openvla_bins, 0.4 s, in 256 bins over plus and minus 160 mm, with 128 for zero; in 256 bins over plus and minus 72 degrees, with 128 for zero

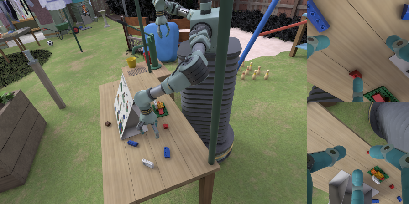R 80 -555 1342, 16 78 60, 45 48 -75, 39, tips 0 -28 146, 24 14 146, -24 14 146. L -10 166 923, 17 78 60, -98 17 7, 88, tips 0 52 147, 45 -26 147, -45 -26 147. Base. Camera 802, -16 -78 -60

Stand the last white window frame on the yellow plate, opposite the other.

128 128 128 128 128 128 70 128 128 128 128 128 128 128 128 128 118 186 93 128 130 130 159 128 128 128 128 128 128 128 128 128 128 128 128
